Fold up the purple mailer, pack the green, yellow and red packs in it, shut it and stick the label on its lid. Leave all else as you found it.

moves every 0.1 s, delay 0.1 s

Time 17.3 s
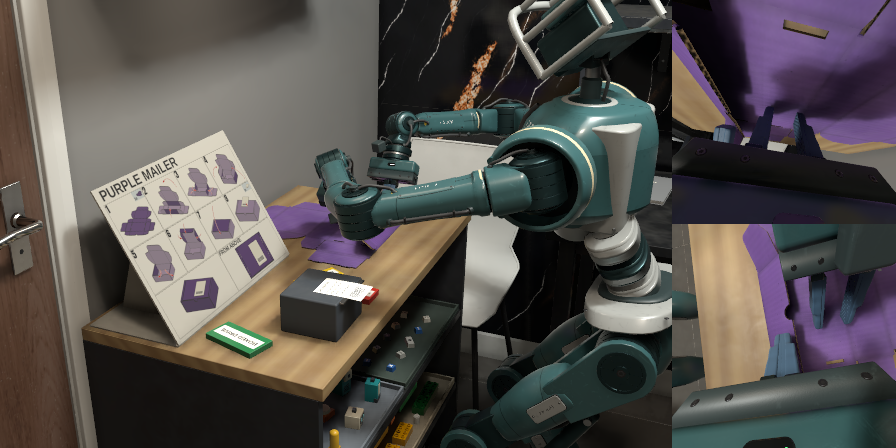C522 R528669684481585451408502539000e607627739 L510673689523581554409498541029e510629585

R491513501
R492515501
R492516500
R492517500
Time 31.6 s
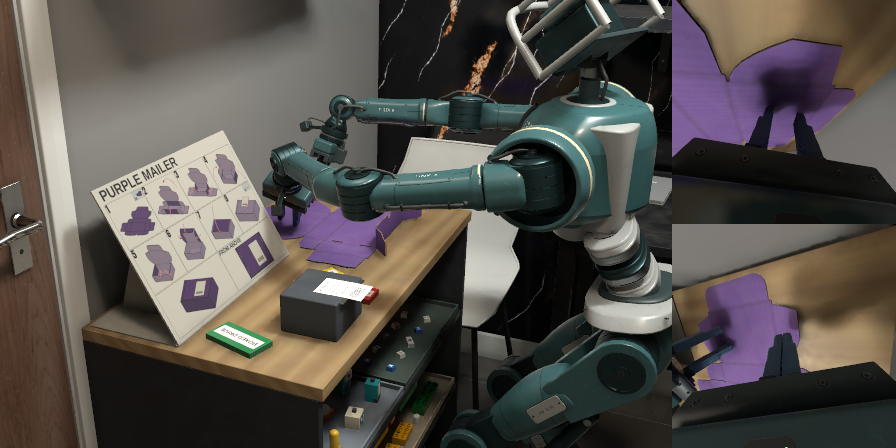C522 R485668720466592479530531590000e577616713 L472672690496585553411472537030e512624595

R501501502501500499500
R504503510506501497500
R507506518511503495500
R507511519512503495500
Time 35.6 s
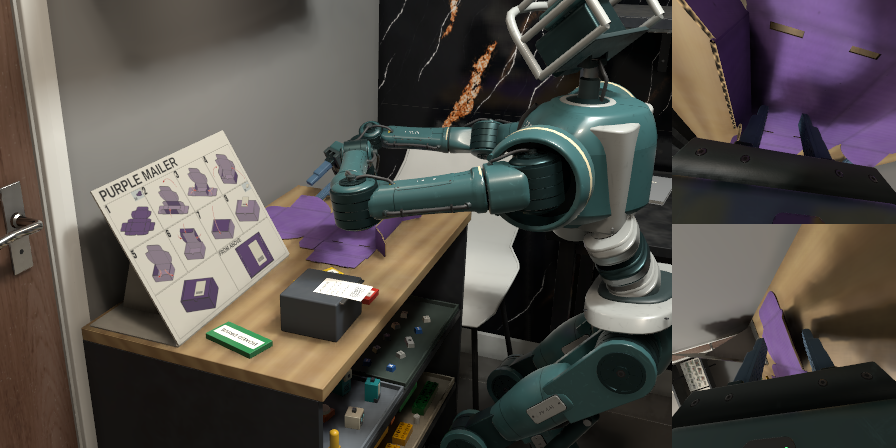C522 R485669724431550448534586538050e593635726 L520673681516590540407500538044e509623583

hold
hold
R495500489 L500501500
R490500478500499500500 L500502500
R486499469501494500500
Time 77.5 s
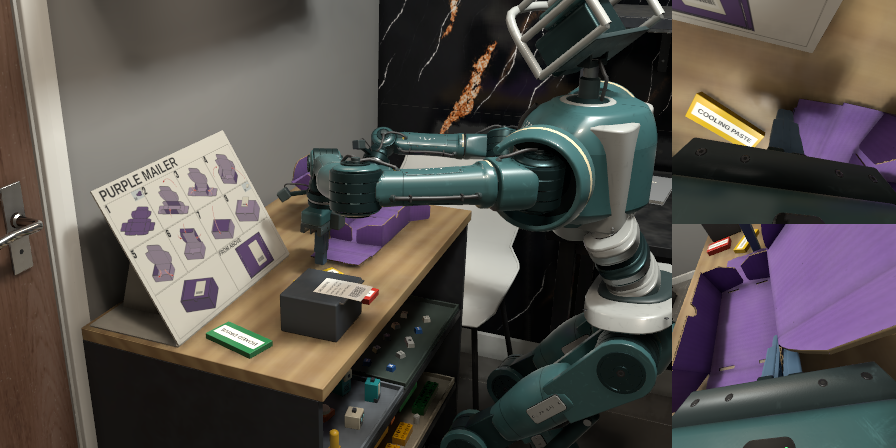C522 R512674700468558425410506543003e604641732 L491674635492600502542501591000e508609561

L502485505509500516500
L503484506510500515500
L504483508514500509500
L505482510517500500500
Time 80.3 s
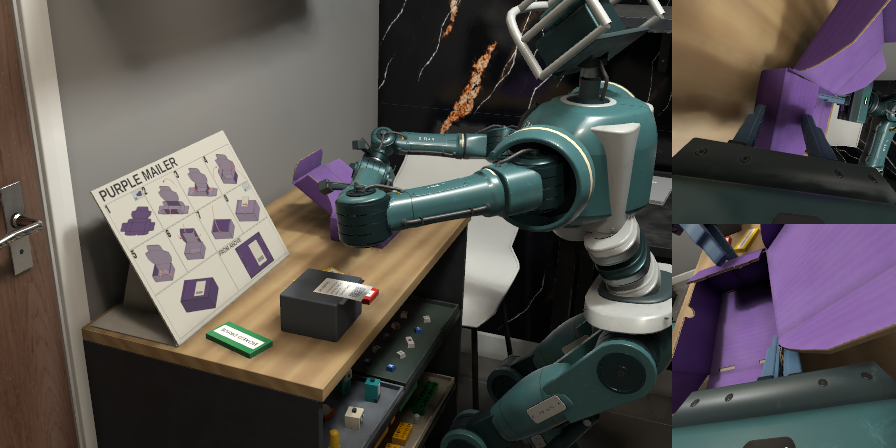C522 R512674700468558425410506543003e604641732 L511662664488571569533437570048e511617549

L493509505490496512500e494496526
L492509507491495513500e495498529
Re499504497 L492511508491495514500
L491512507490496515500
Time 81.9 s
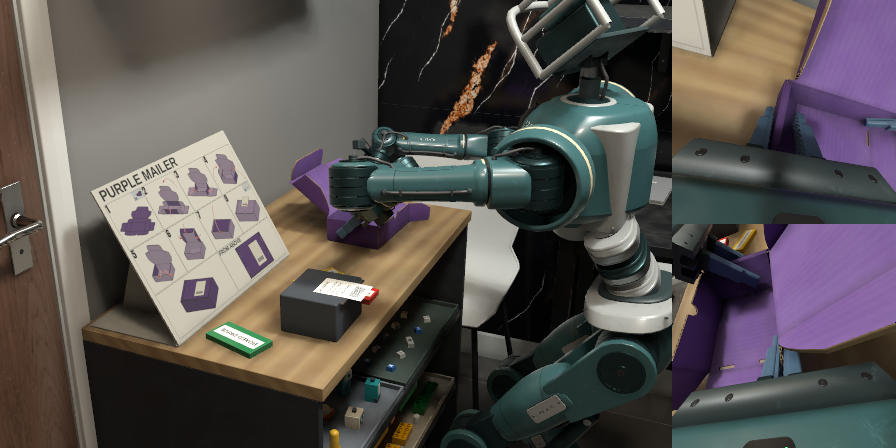C522 R512674700467558426410505544003e604642731 L504670666439572534542493590028e508614580

L495499497498500503490
L495498498499499501490
L496498498498498501490
L497498499498498501490
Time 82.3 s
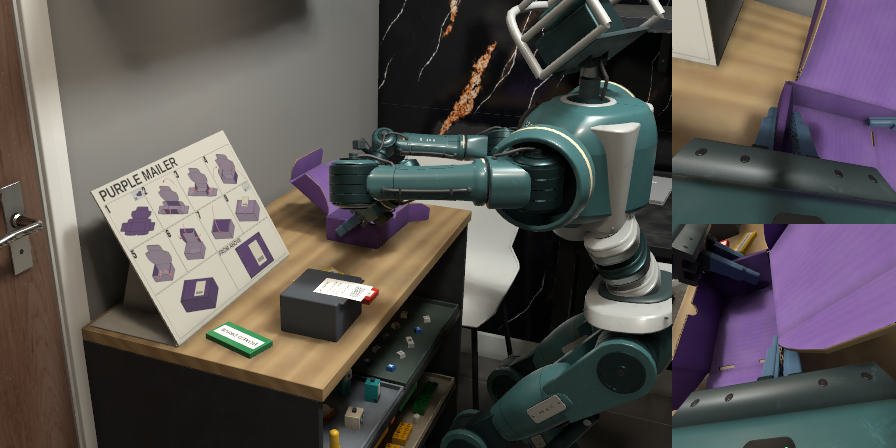C522 R512673700466557425411505544003e604642731 L503669665435568533544498590019e508613581

L497499500498499500491
L497500500499499500492
L497501501499498501492
L498501501499498501493
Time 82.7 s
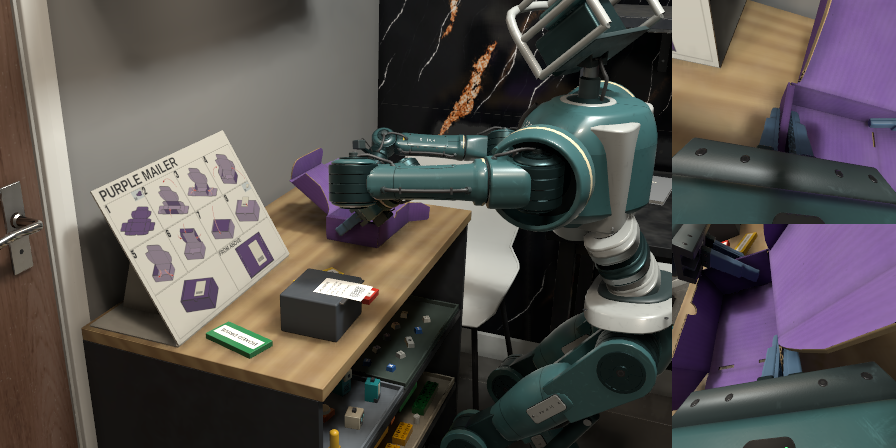C522 R512673700466557425411505544003e604642731 L502669665435568533543499590011e508613580

L498500502499499500495
L498499502499499500495
hold
L498500502500499500508
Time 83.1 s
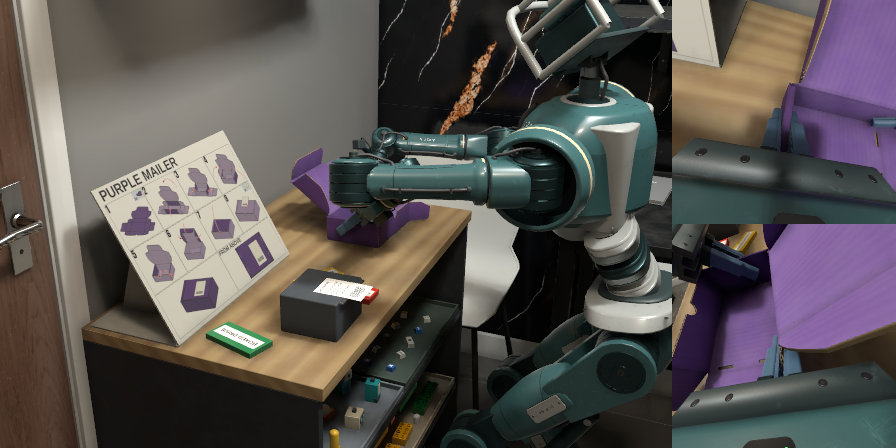C522 R512673700466557425410505544003e604642731 L502669665435569532544500590009e508613581

L498504502
L498508502
L498511502
L498514501500499500508
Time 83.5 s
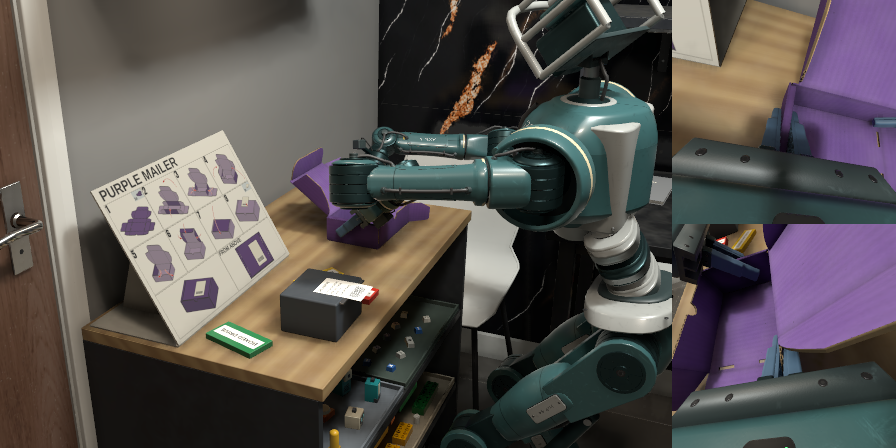C522 R512674700466558426411504544003e604642731 L502670665434568532544500590010e508613581

L499516501
L499515501499499500510
L499513501499499500505
L499512500
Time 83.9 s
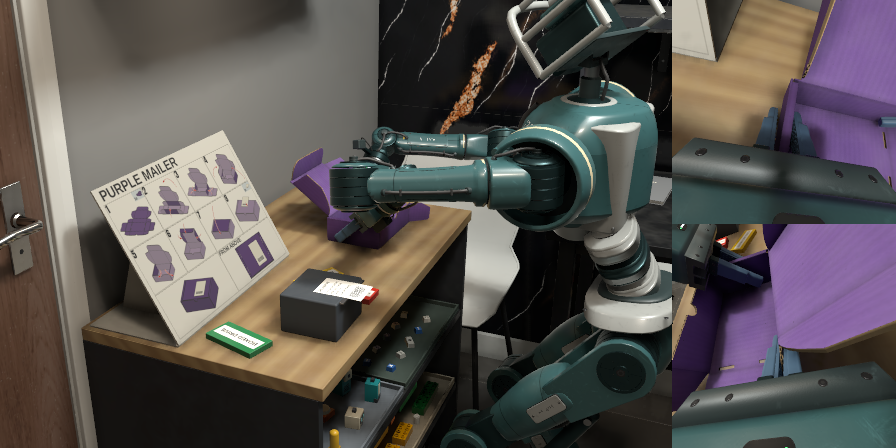C522 R512674700466558426410505544003e604642731 L502672665435569532543499590019e508615581

hold
hold
hold
R500502496499498500523 L498508501500499503485
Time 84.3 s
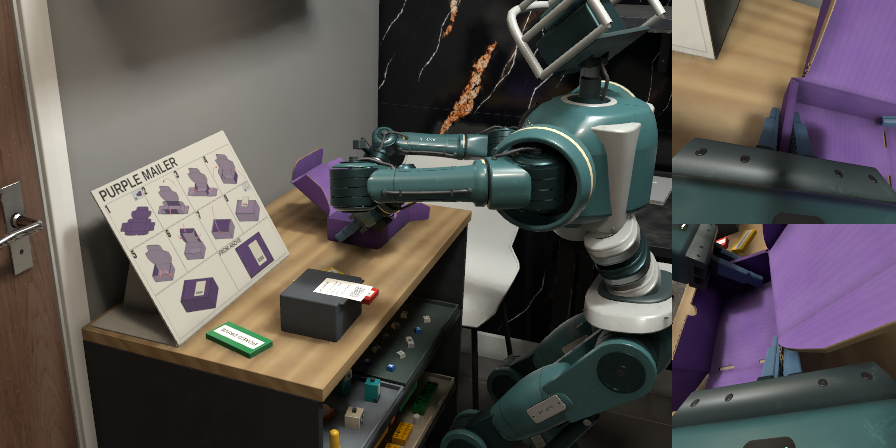C522 R512674700466558426410505544003e604642731 L502673665436570532543499590015e508615581

L498505501
hold
R501499502 L498504500
R504492509500500501500
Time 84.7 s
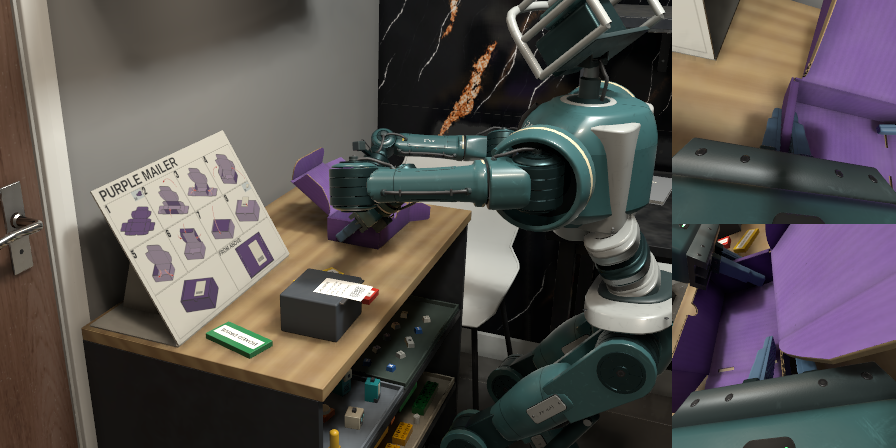C522 R512674699467557425410505543026e604642731 L502673665436570532544499590009e508615581

R507483519501500502500
R510475529503501503500
R512471534504501504500 L498505500
R510472534507500504500
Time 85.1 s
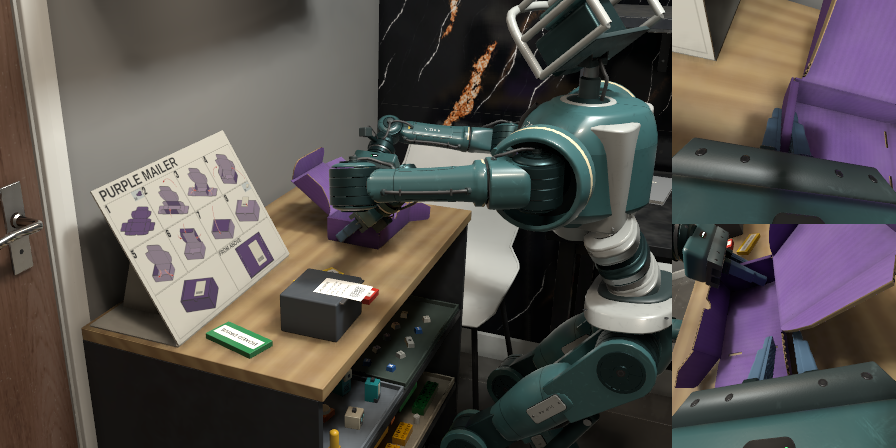C522 R515668706465558426410501543026e607639735 L502673665436570532544499590009e508615581

R506478528510500504500
R503487517507500503500
hold
hold
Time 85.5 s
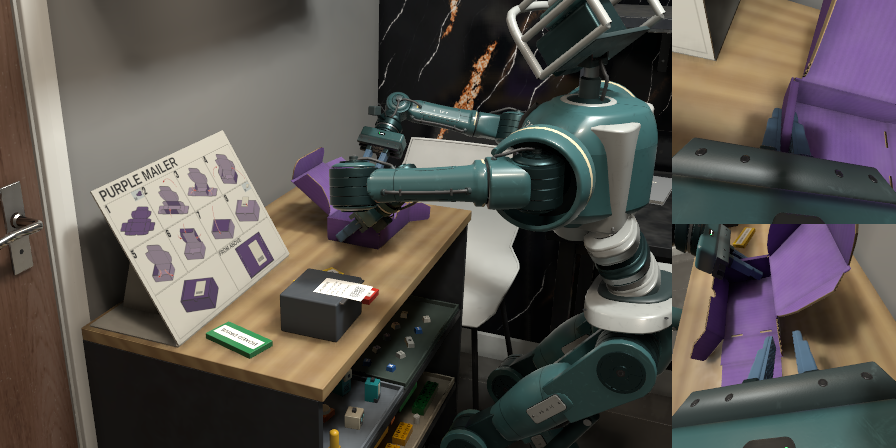C522 R518657718461564433410491543026e611633739 L502673665436570532544499590009e508615581

hold
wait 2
R499503500
hold
R500502500
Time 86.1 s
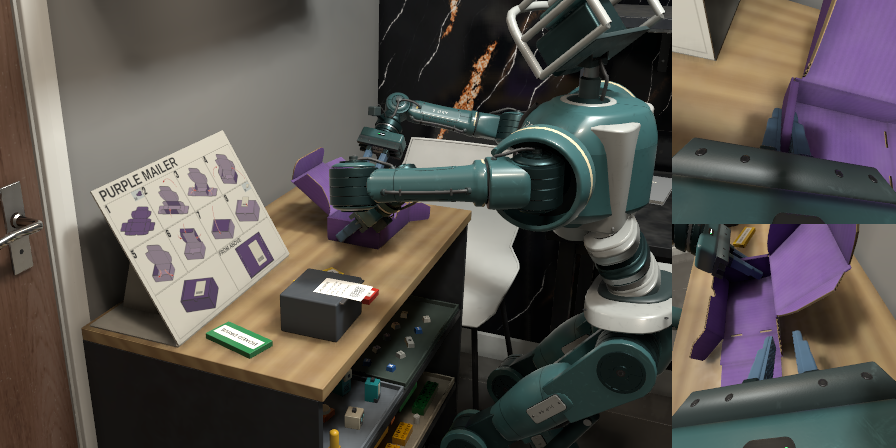C522 R518658718461564433410491543026e611633739 L502673665436570532544499590009e508615581

hold
hold
R498500502507500499474
R496499503514499499500
R495498503516499499500
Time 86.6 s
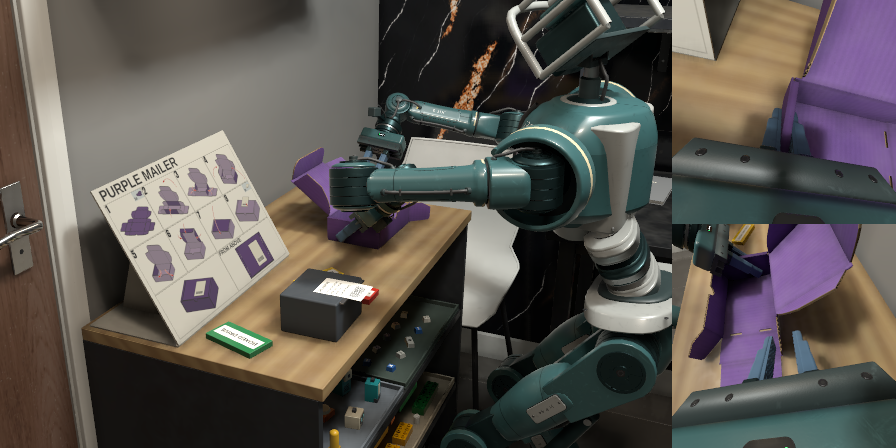C522 R518658718462565434410491543026e611633739 L502673665436570532544499590009e508615581

R496499503516499499500
R496500503516499499500
R495500504517498499500
R495500503517498498500
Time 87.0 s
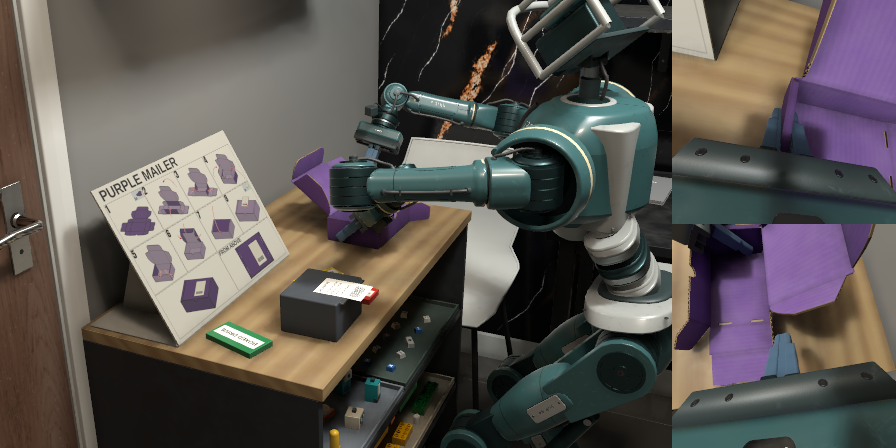C522 R516658719464581453409481538000e609627740 L502673665436570532544499590009e508615581

R495500502516499498500
R494503502516499498500
R492506501515498498500
R491511497511498499500
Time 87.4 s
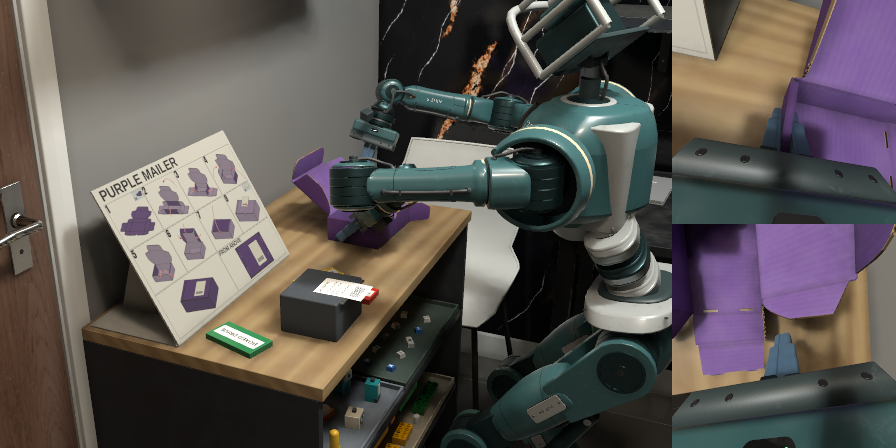C522 R514658720467591474408475530000e605623739 L502673665436570532544499590009e508615581

R491514493506499499500
R493506489503497500500
R495494488502493501500
R498487489504488502500
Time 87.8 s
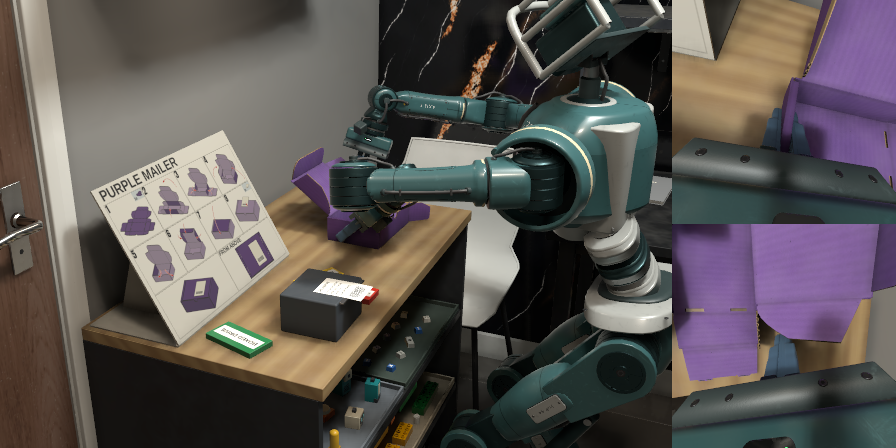C522 R511662717469594483407474524000e601622736 L502673665436570532544499590009e508615581

R499485490506484503500
R498485489507483503500
R496485488508483503500
R493486489508483503500
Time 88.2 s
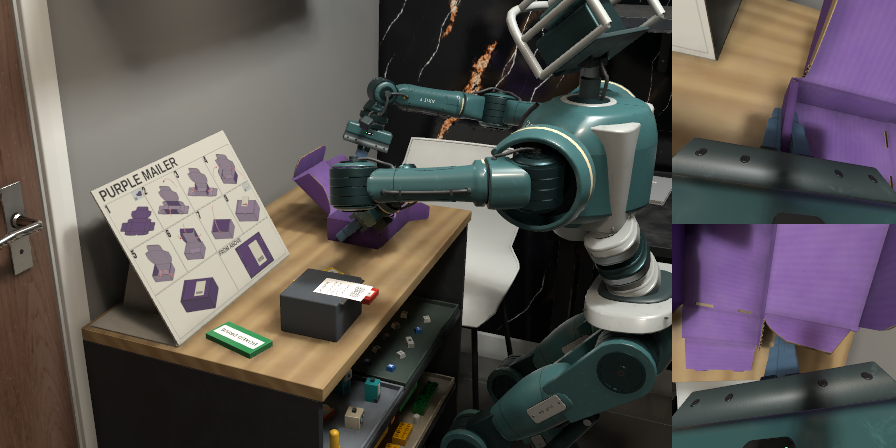C522 R510656713469594484405469501000e599619736 L502673665435569531543499590009e508615581

R491488490508483502500
R489493491508483502500
R487497489508483502500
R485503488509483502500
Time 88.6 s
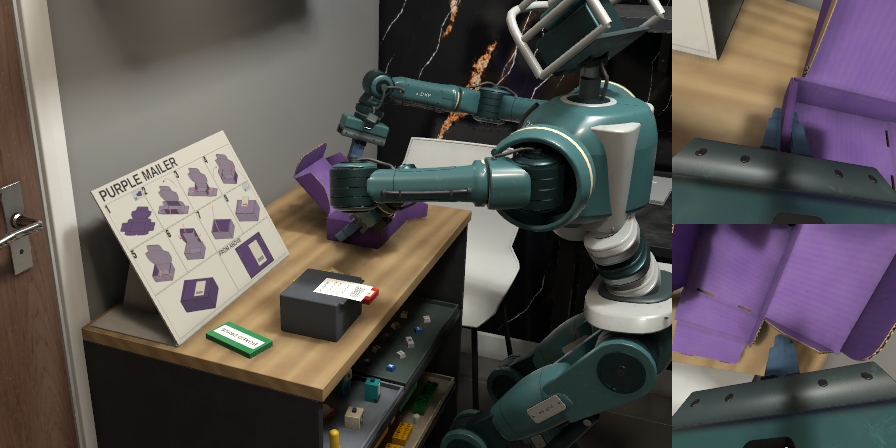C522 R507651709469594488410467473000e595615733 L502673665435569531542498591009e508615581

R484508489509483502500
R484513490509483502500 L500505502499502502500
R486518492509484501500
R488522494508485500500
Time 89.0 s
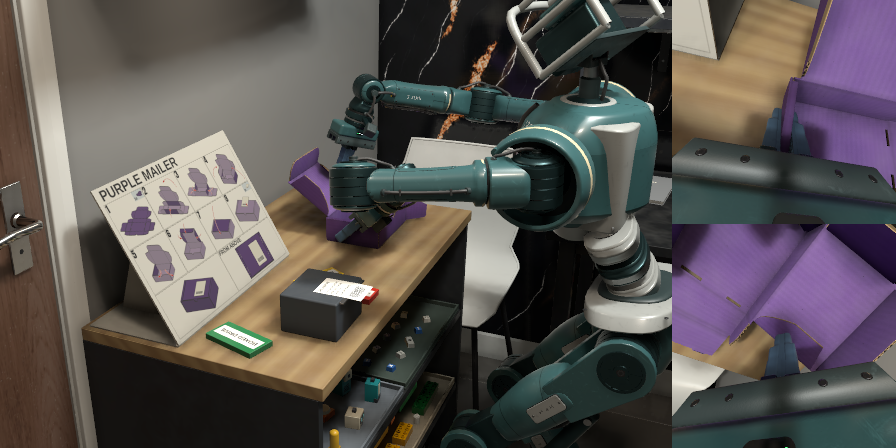C522 R501653704469595493421470447000e589614728 L502673665435570530541499591009e508615582

R491521496507486499500
R495514497504491499500
R498507499
hold
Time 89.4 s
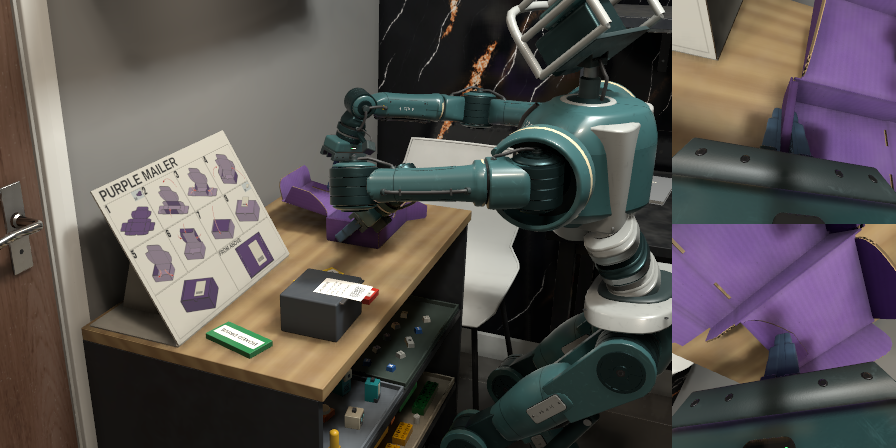C522 R497660702470595497433477430000e585616724 L502673665435570530542500591009e508615582

hold
hold
hold
R509485504499500501500
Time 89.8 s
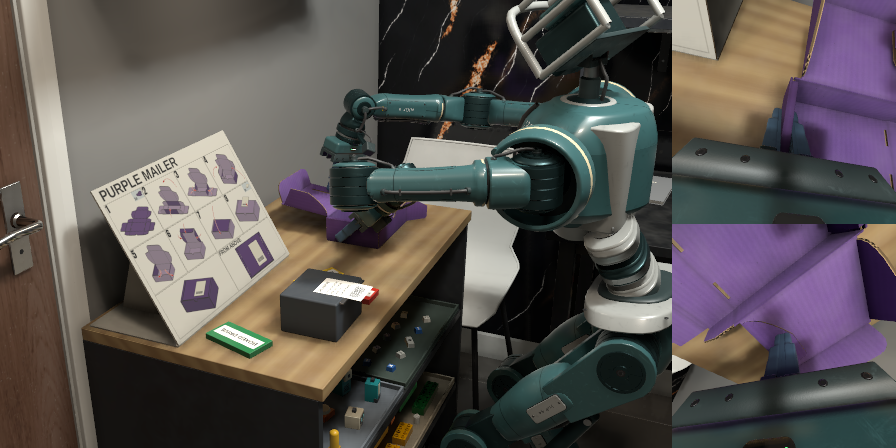C522 R497661702470595497433477430000e585616724 L502673665435570530542500591009e508615582

R518471509498500502500
R525475521497501505500
R527490530496500507500
R519505533500498509500
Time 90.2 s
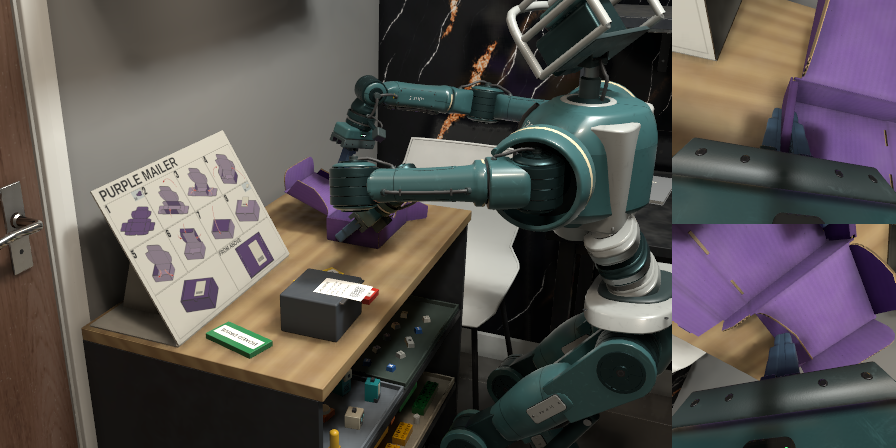C522 R503652706466594495434472430000e592614731 L502673665435570531543499590009e508615582

R508515528505494510500
R501519517508491509500
R499519508510489508500
R499525503511489507500
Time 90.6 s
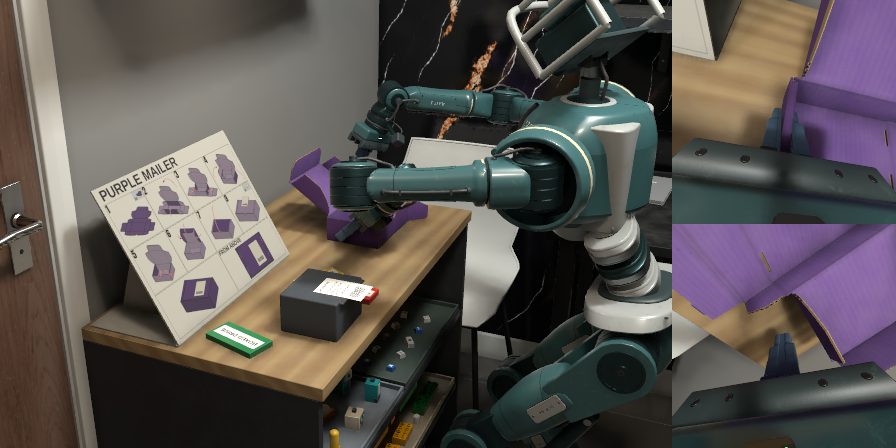C522 R509657718454588497444467424000e605619740 L502673665435570531543500590009e508615582

R500533502509490505500
R505535498505494503500
R512531495
R520520494499499499500
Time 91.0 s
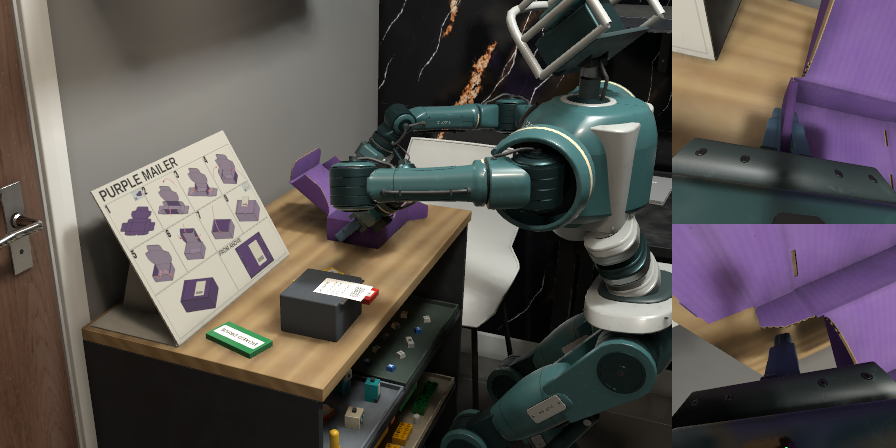C522 R509669718447585501457474414000e610625741 L502673665435570531543499590009e508615582

R525508493498499496500
R526502489498499495500
R523501484498499495500 L499505499
R517501479497499495500
